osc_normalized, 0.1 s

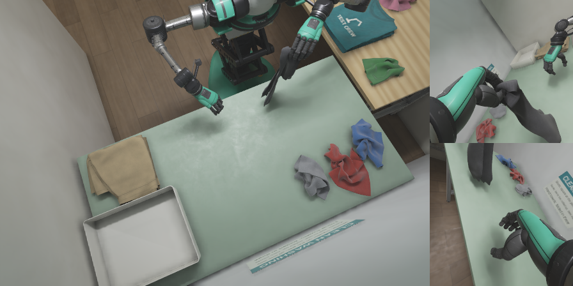R 458 -408 122, -1 0 -100, 71 70 0, 60, tips 15 9 124, 21 84 126, 4 84 125, -12 85 122, -27 87 109. L 501 -72 359, 28 -38 -88, -53 70 -47, 0, tips 17 -48 120, 21 -63 126, 4 -61 125, -12 -54 122, -27 -56 109. Base. Camera 944 -578 1206, -27 10 -96, 40 92 -2

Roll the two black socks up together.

[0.000, 0.000, 0.000, 0.000, 0.000, 0.000, -0.25, 0.000, 0.000, 0.000, 0.000, 0.000, 0.000, 0.000, 0.000, 0.000, 0.000, 0.000, 0.000, 0.000, 0.000, 0.000, -0.008, -0.028, 0.043, -0.001, -0.004, 0.023, 1.00, 0.000, 0.000, 0.000, 0.000, 0.000, 0.000, 0.000, 0.000, 0.000, 0.000, 0.000, 0.000, 0.000, 0.000, 0.000, 0.000, 0.000, 0.000]
